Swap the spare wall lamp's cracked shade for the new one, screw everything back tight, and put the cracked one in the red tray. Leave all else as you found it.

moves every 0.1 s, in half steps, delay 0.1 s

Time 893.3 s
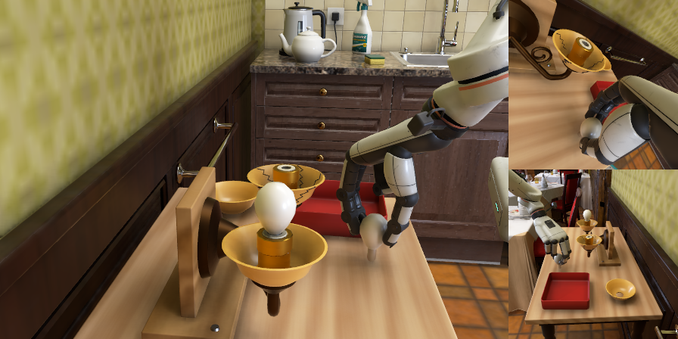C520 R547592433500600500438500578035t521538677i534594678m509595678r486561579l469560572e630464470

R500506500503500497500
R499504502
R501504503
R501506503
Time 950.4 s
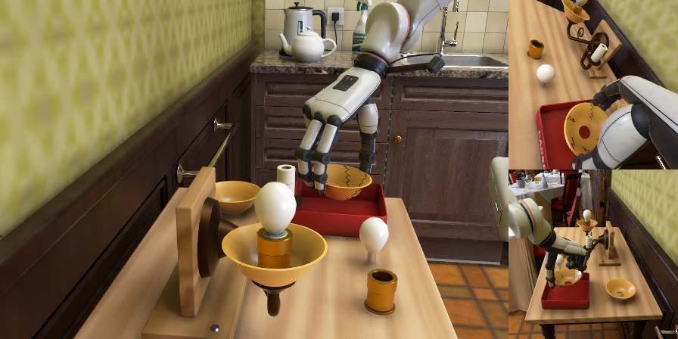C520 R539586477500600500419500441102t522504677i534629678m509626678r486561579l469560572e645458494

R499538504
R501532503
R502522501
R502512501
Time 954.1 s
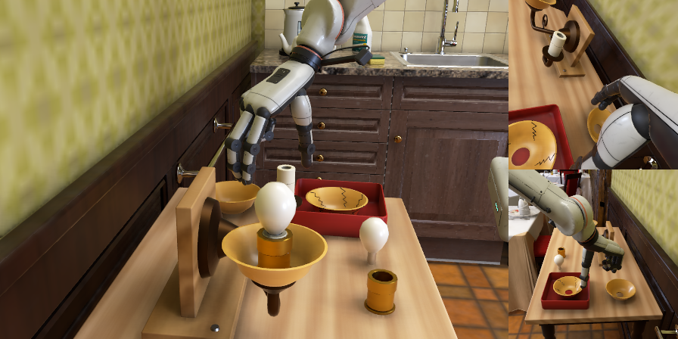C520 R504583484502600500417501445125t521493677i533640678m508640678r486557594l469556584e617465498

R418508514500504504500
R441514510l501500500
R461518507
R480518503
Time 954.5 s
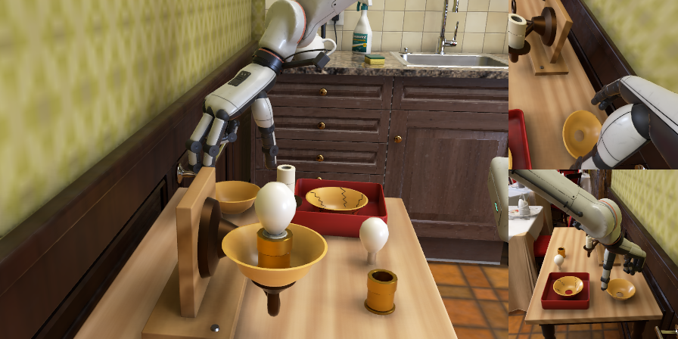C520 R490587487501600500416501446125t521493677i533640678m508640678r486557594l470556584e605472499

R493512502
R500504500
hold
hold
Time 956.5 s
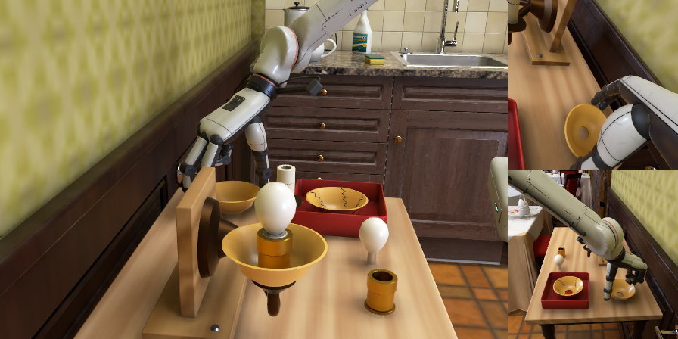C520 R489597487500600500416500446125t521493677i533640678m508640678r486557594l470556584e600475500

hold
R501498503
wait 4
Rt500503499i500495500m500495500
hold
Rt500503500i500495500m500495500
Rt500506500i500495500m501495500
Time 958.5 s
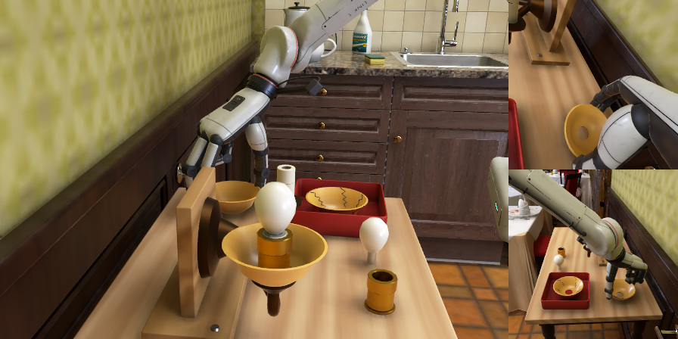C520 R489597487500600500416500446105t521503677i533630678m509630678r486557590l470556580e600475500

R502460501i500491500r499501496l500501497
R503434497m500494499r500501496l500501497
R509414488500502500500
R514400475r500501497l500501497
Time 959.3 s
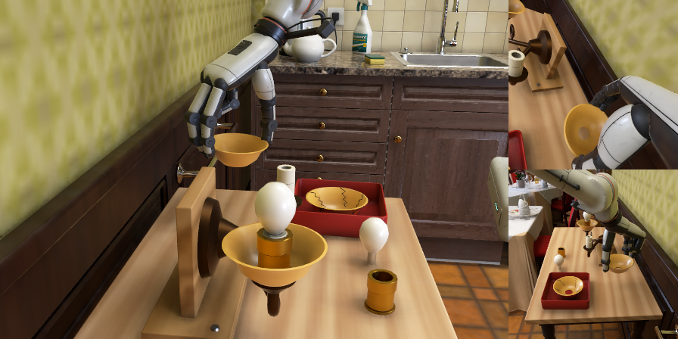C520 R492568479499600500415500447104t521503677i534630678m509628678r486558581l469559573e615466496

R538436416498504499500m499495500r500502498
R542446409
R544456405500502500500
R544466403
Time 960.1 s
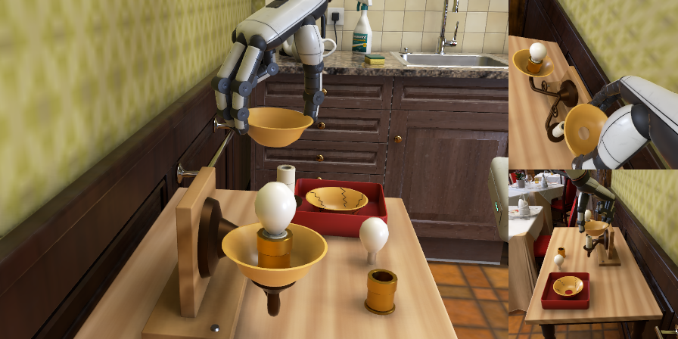C520 R509550438500600500413500451104t521503677i534630678m509628678r486561579l469559572e633460487

R512522474
R508518490
R504510500
hold
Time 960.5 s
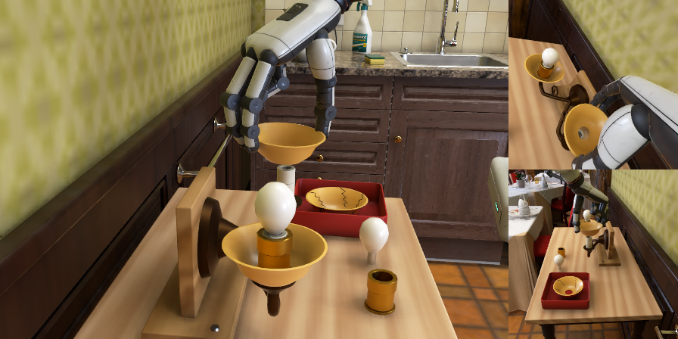C520 R511554433500600500413500451104t521503677i534630678m509628678r486561579l469559572e632460486

hold
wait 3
R501496503
hold
hold
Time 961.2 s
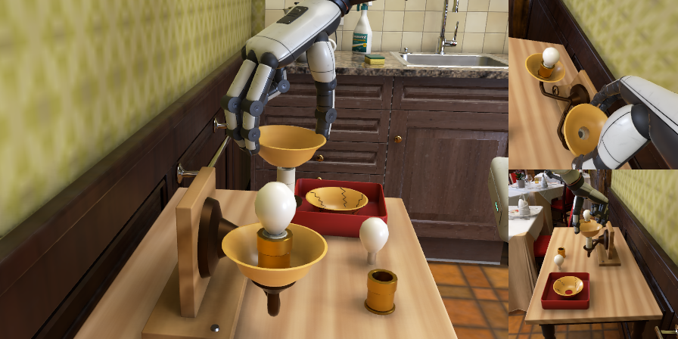C520 R511554433500600500413500451104t521503677i534630678m509628678r486561579l469559572e632460487

R501498503
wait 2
R504500500
R507502498
R507502498
R504502500
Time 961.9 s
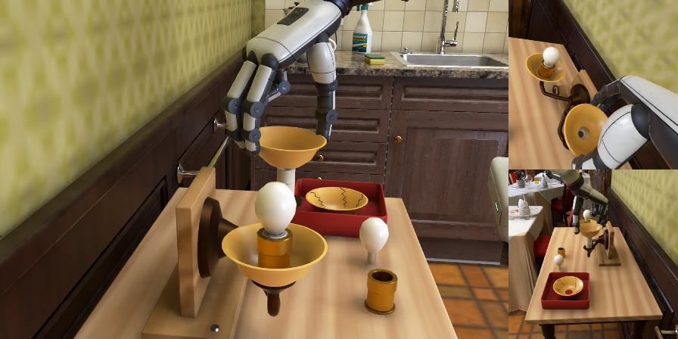C520 R512555433500600500413500451104t521503677i534630678m509628678r486561579l469559572e632460486

R502504501
R501508503
R503508503
R504508501
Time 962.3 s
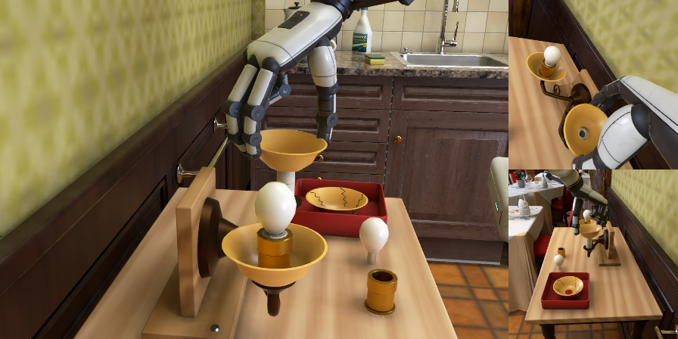C520 R512557433500600500413500451104t521503677i534630678m509628678r486561579l469559572e632460486

R502508501
R502510501
R502508501
R502508501
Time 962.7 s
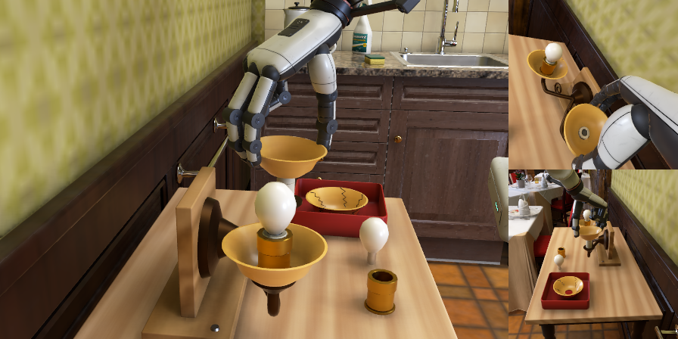C520 R512559433500600500413500451104t521503677i534630678m509628678r486561579l469559572e631461486

R501508503
R501510503
R502508501
R504508501
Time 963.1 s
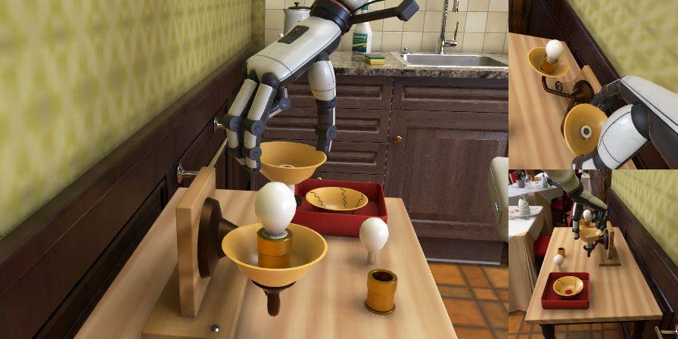C520 R512562433500600500413500451104t521503677i534630678m509628678r486561579l469559572e630461486

R504510501
R502510501
R502508501
R501508503
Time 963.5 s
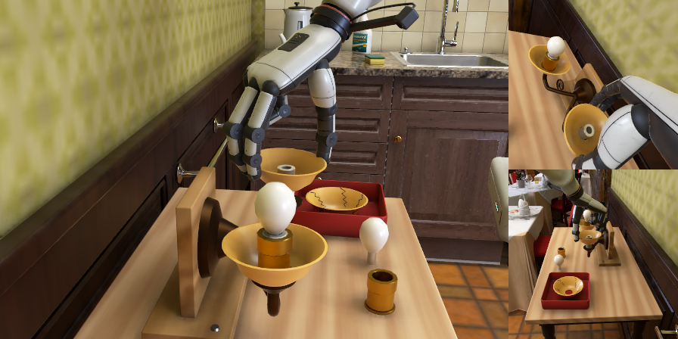C520 R512564433500600500413500451104t521503677i534630678m509628678r486561579l469559572e630461486

R501510503
R502510501
R502508501
R502508501
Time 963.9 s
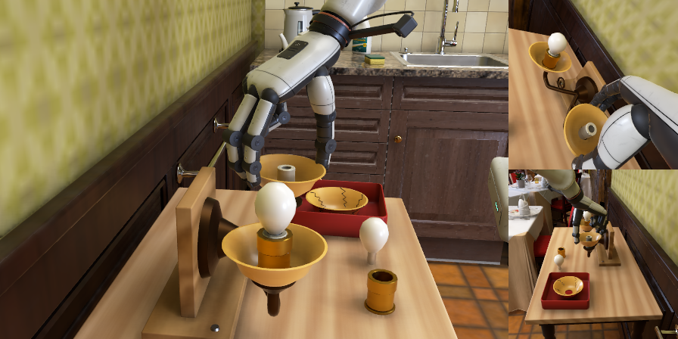C520 R512566433500600500413500451104t521503677i534630678m509628678r486561579l469559572e629461485

R503508503
R504508501
R502506501
R502506501
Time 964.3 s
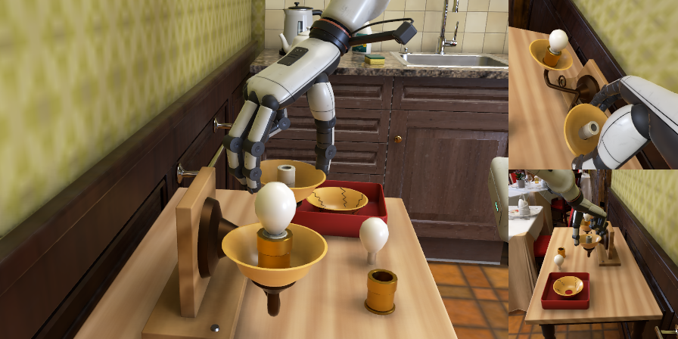C520 R512569433500600500413500451104t521503677i534630678m509628678r486561579l469559572e628462485

R501504503
R503502503
R502502501
R502502501
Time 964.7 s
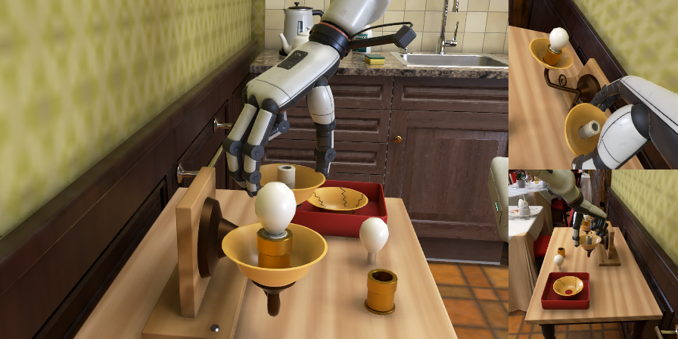C520 R512570433500600500413500451104t521503677i534630678m509628678r486561579l469559572e628462485

hold
hold
R502498501
hold
hold
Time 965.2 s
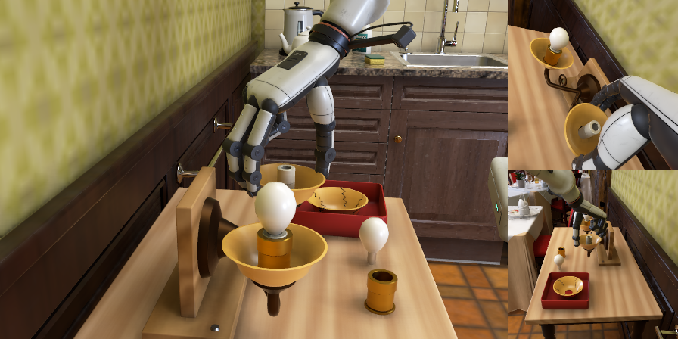C520 R512570433500600500413500451104t521503677i534630678m508627678r486561579l469559572e627462485

hold
hold
Ri498491501m501496500
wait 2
R502500501t501510501i499494501m500497500
R501502503t500503500i500498500m500499500
Rt500499500i500501500m500501500
R502502501500498500500t500499500i500502500m500502500
Rt500498500i500502500m500503500r501500500l499500500
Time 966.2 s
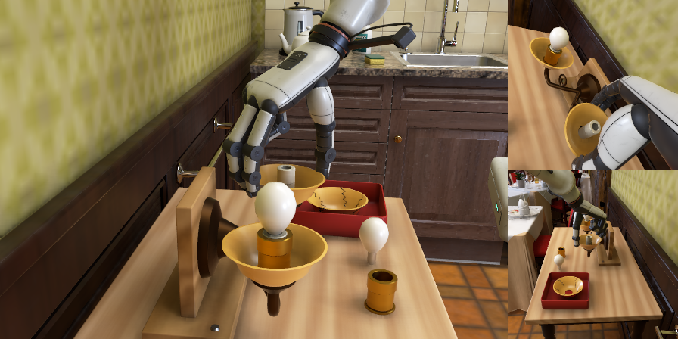C520 R512570433500600500413500451106t521502677i533631678m509628678r486561579l469559572e627462485

Rt500498500i500502500m500503500
Rt500494500i500506500m500508500r500499502l500499502
R503494503t500493500i501508500m500510500r499499505l501498505
R503482503r499498505l502496506
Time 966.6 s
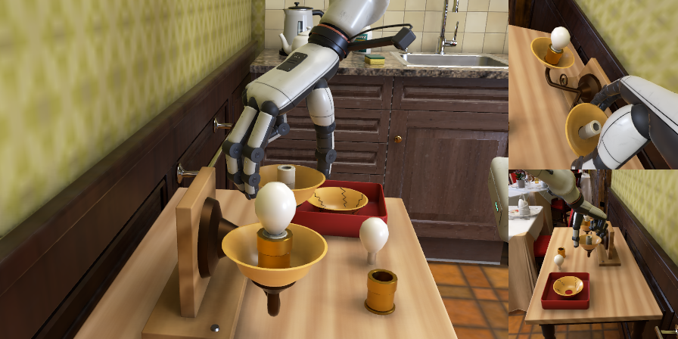C520 R512570433500600500413500450117t521497677i533636678m509635678r487560581l468558573e627462485

R501468503500502500500r500498509l501498507
R502456501r500499506
R502452501r499501505l500501504
R502460501r500500503l501500502
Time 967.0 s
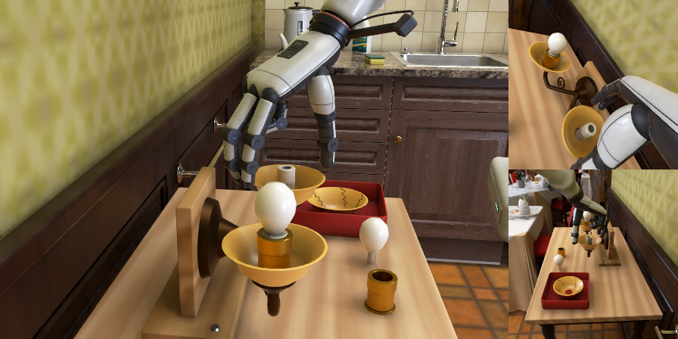C520 R512563433500600500413500451126t521493677i534640678m509640678r486558590l469556581e630461486

R502476501l501500503
Rr500499502
Rr500499502
hold
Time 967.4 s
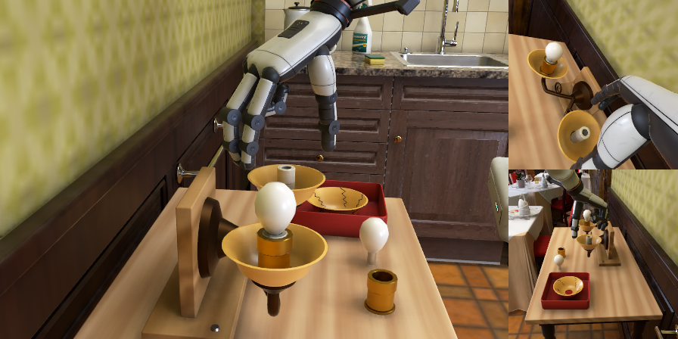C520 R512559433500600500413500451126t521493677i534640678m509640678r486558593l470556584e631461486

hold
R508490496t501505500i500494500m500495500
R517482489500502500500t501511500i500488500m500489500
R536476473500508500500t500511500i500488500m500488500
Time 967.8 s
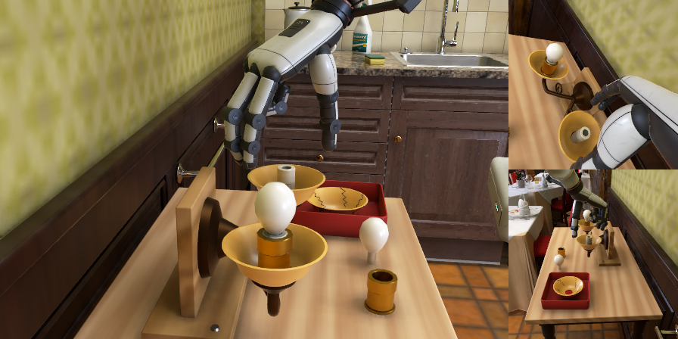C520 R513557431500600500413500451113t522499677i534633678m509635678r486557594l470556584e633460486

R550476459500514500500t500511500i500488500m500488500
R557480451501518503500t500511500i500488500m500488500
R559490451502522501500t500510500i500488500m500488500
R559502450500526500500t500509500i500488500m500488500
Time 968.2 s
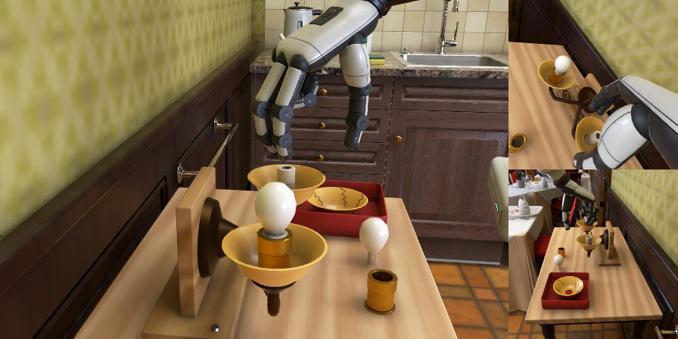C520 R525554421500600500407500463083t522513677i534617678m509618678r486557594l470556584e641459487

R557512451498528499500t500509500i500488500m500488500
R559530451499528497500t500509500i500489500m500488500
R556544453500530500500t500510500i500495500m500495500
R548568458500534500500t500499500i500499500
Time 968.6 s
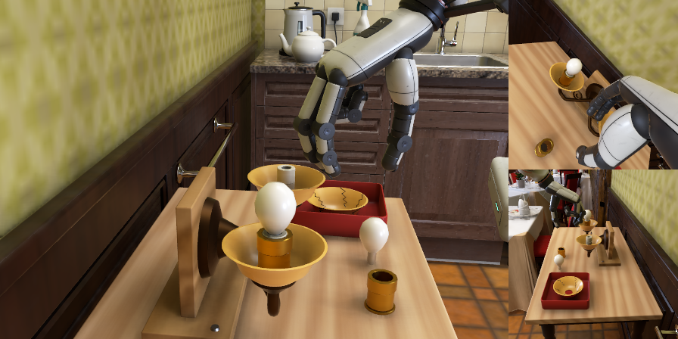C520 R536558412500600500402500482060t521523677i534604678m509605678r486557594l470556584e643458486

R539584465500536500500t500503499i500497499m500497499r500500499l500500499
R525590477499530497500t500502500i500498500m500497500r499500500l501500500
R516582487498524499500t500505500m500498500
R508566496500516500500t500501500l500500501
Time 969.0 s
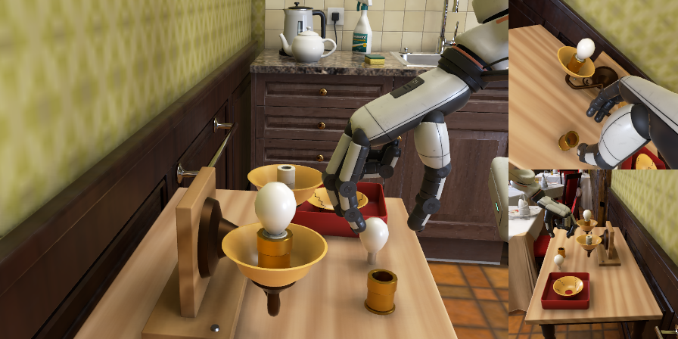C520 R543576405500600500400500506054t522527677i534602678m509602678r486557594l470556584e638460477

R504550500500508500500t500507499i500497500m500497499r500500498l500500499
R502532501t500502500i500501500m500501500r501500500l500499500
R502518501i500501500m500501500l501500500
Rr500500501
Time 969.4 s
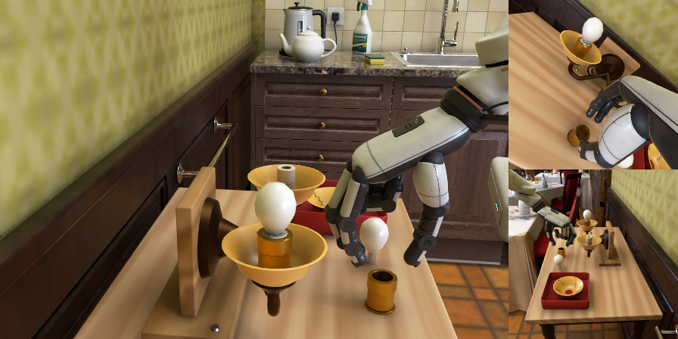C520 R544586404500600500401500512049t522531676i534602678m509602678r486557593l470555584e633463471

hold
hold
R502510501
R502522501
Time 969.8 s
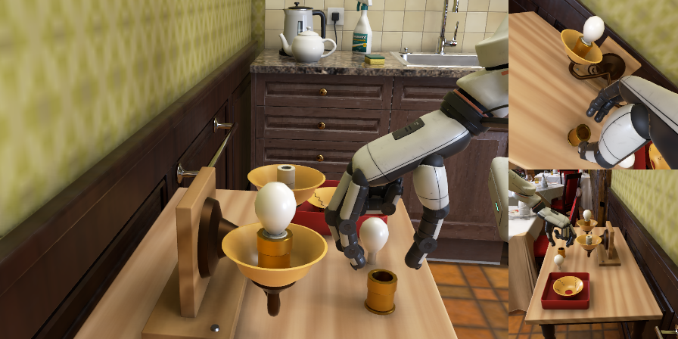C520 R544588404500600500401500511051t522530677i534602678m509603678r486557594l470556584e633463470

R502534501
R501534503
R501528503
R501516503
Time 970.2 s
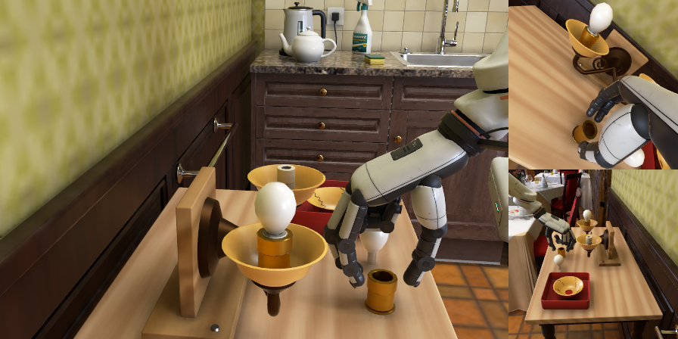C520 R544594404500600500401500511051t522530677i534602678m509603678r486557594l470556584e631465467

hold
R502500501
hold
hold
Rt500503500i500497500m500498500
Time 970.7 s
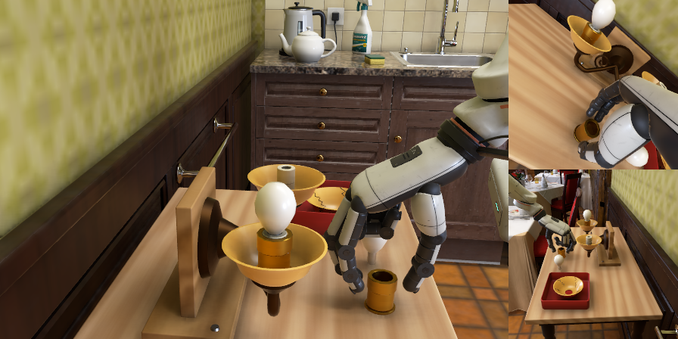C520 R544596404500600500401500512051t522530677i534602678m509603678r486557594l470556584e630465466

Rt500505500i500495500m500495500
Rt500505500i500495500
Rt500505500i500495500m500495500
Rt500504500i500495500m500495500
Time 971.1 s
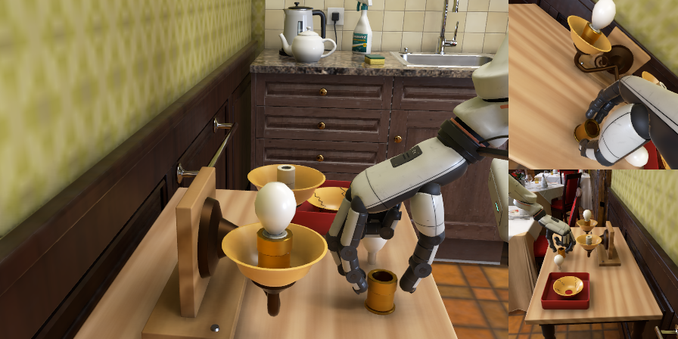C520 R544596404500600500401500511041t522535677i534597678m509598678r486557594l470556584e630465466

Rt500504500i500495500m500495500
Rt499504500i500495500m500495500
Rt499500500i500495500m500501500
Rt500505499i499498499m500498499
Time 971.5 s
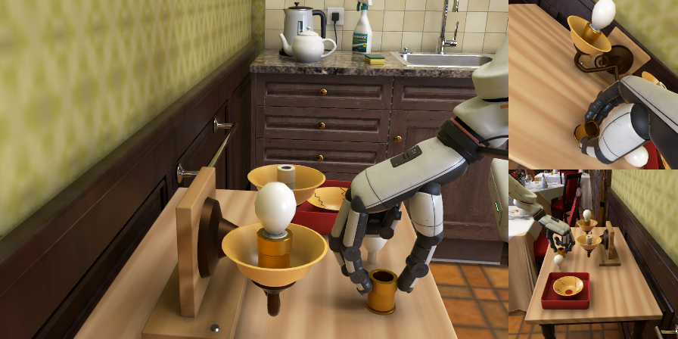C520 R544596404500600500401500511033t521538677i534591678m509593678r486557594l470556584e630465466

Rt501514497i499495498m500494498r500501496l500501497
Rt502521494i499492497m500491497r500500496l501500496
Rt502515496i499493498m500493498r500500496l501501496
R501496503t501516496i499491498m499492497r500500496l501501496
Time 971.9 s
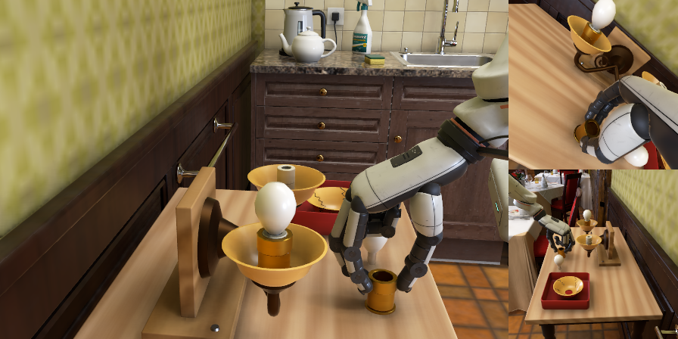C520 R544596404500600500401500511030t522540676i534592678m509593678r486557590l470556581e630465466

R501488503r500500496
R501474503t501516496r500501496l500501497
R499446502500494500500t502517496r500501496l500501497
R499424502500484500500m500491497r500501496l500501497
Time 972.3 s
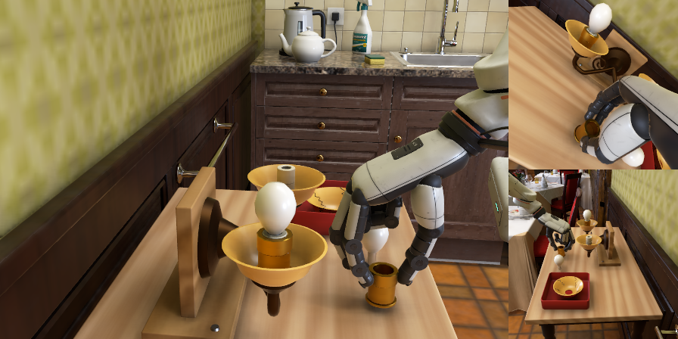C520 R544590404500600500400500510030t522540676i534591678m508593677r486558585l470558576e632464469

R499412504500466500500t502519495i498490497r499501496l500501497
R500416506501452498500t502520495m500490497l500501497
R498430506501450498500t502522494i498489497m500489497r499502498
R496442505498454499500
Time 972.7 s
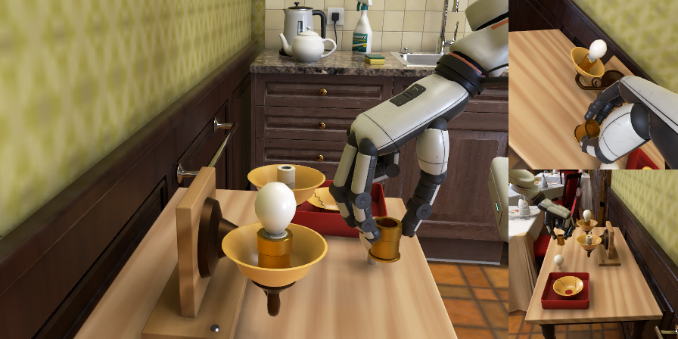C520 R544574405500600501401500483030t522540676i534591678m509592678r486558581l469559573e639460478

R496454505498460499500r500502499
R495458507498464499500r500502499
R495462507500466500500
R497464507500466500500
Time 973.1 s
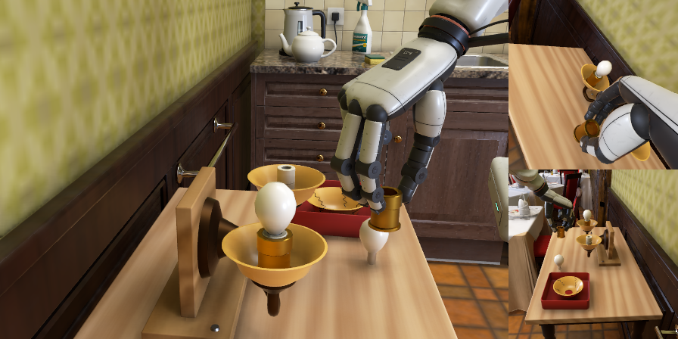C520 R543565405500600500411500455030t522540676i534591678m509592678r486561580l469559572e643458485

R496464505498466499500
R495464507498468499500
R495462509501466498500
R492460510501462498500
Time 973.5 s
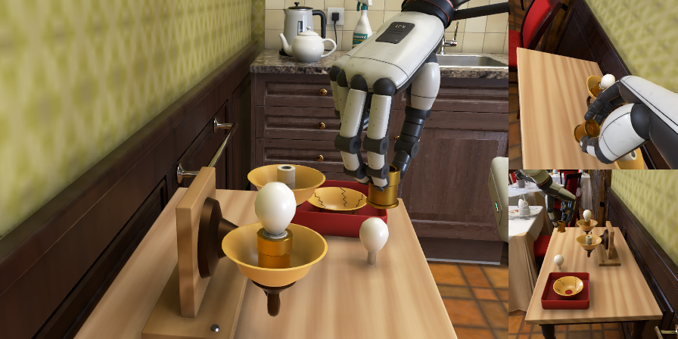C520 R541556407500600501427500431030t522540676i534591678m509592678r486561580l469559572e644458488

R489456511499458497500
R488454515499456497500
R482450519498450499500
R479450522500446500500
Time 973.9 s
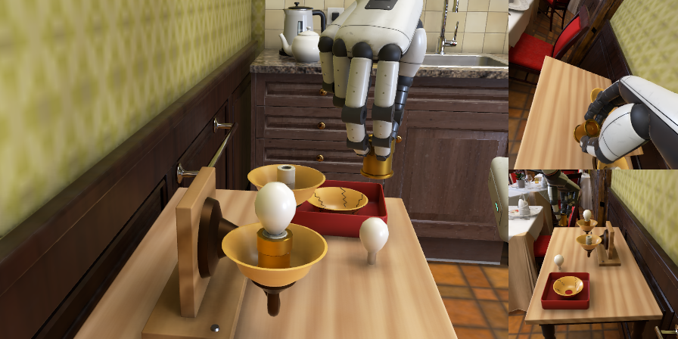C520 R539547409500600500450500413030t522540676i534591678m509592678r486561580l469559572e642458487

R470452529501440498500
R460458539501436496500
R450474548501432496500
R446494553501430496500
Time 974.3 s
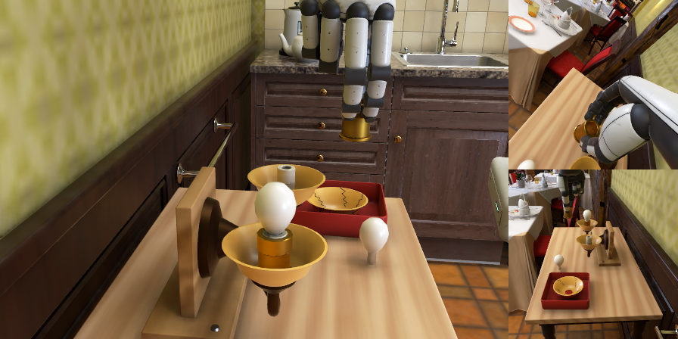C520 R531537415499600500495500400030t522540676i534591678m509592678r486561580l469559572e629461485

R446514553501430496500
R447530551503430497500
R448544549503438497500
R450556548504450495500
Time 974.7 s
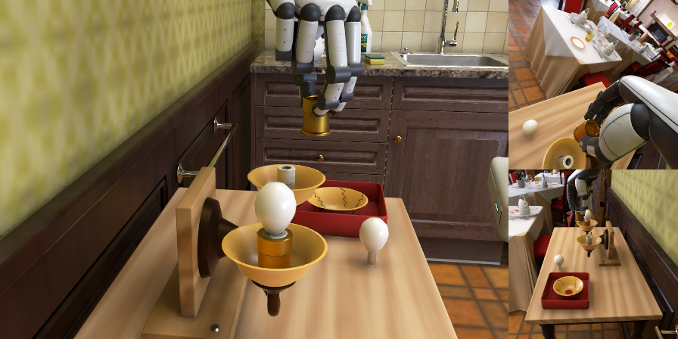C520 R520540426498600498546499411030t522540676i534591678m509592678r486561580l469559572e604473481

R462556539504468495500
R475548527503484497500
R489532517504494500500
R498520510
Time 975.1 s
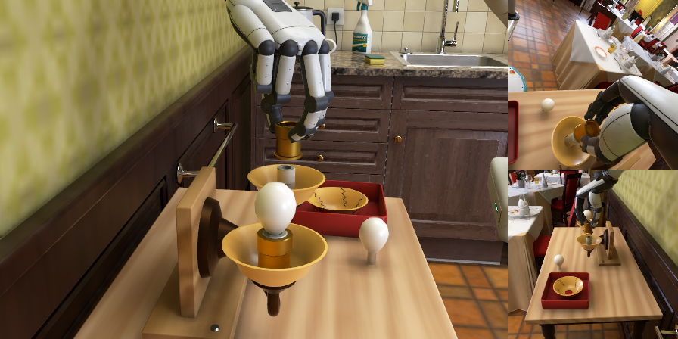C520 R512551433500600499564499423030t522540676i534591678m509592678r486561580l469559572e588488479

R501510503
hold
hold
hold
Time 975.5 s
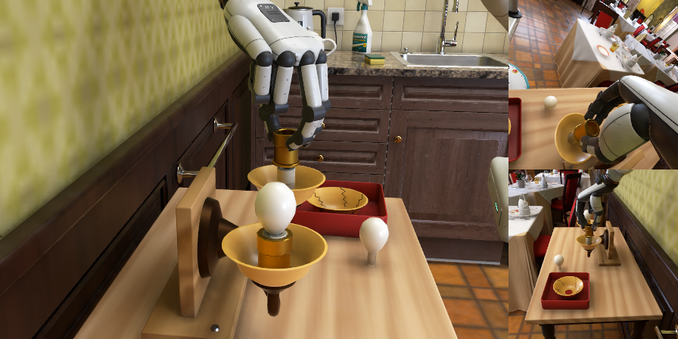C520 R511554433500600500564500423030t522540676i534591678m509592678r486561580l469559572e587489479

R503498503
R504502501
R504504500
R504506500
R504506501
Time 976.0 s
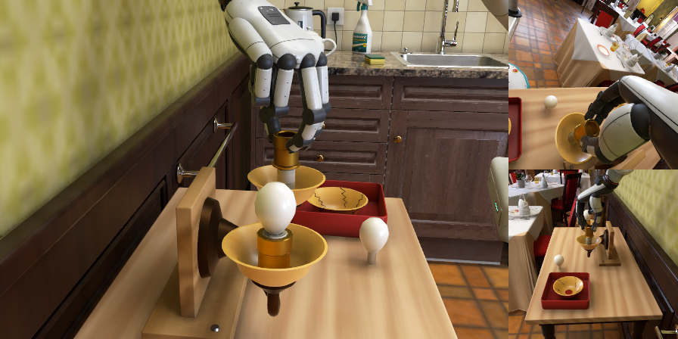C520 R512555433500600500564500423030t522540676i534591678m509592678r486561580l469559572e588489479

R504508501
R503508503
R503508503
R504508501
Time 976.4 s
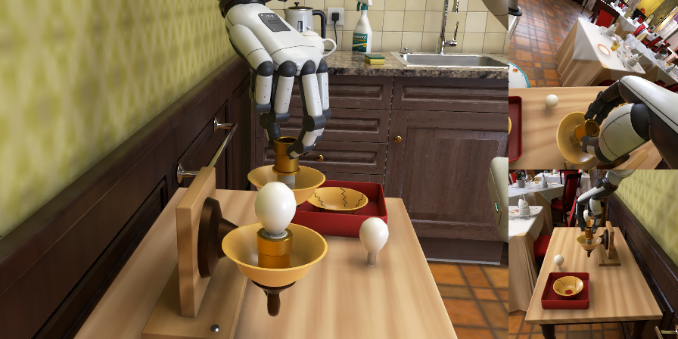C520 R512557433500600500564500423030t522540676i534591678m509592678r486561580l469559572e588488479

R503508503
R501508503
R501508503t501521494m500489495
R503508503
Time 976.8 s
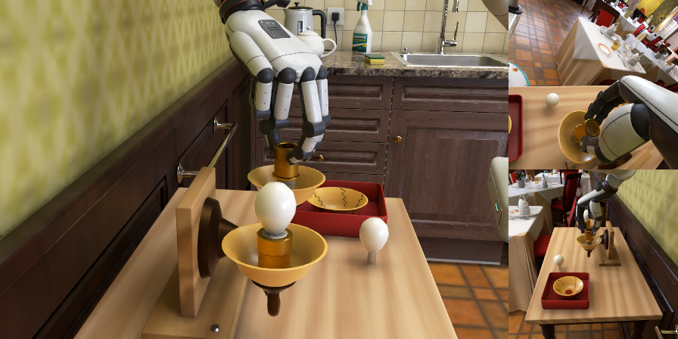C520 R512559433500600500564500423030t522540676i534591678m509592678r486561580l469559572e587489479

R503508503
R503508503
R502508501
R502508501
